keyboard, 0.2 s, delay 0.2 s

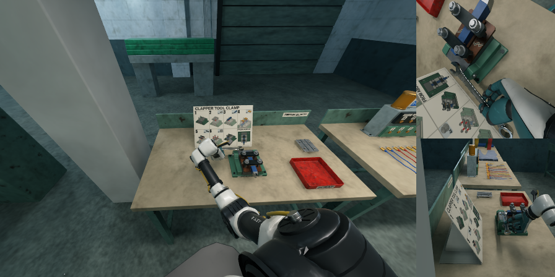R 72 605 620, 10 33 94, 37 86 -35, 0, tips 20 44 121, 23 61 124, 4 54 120, -10 40 66, -21 39 59. Base. Camera 1568, 0 65 76, 100 0 0

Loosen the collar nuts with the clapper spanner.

> a1 B -15 -9 3.4
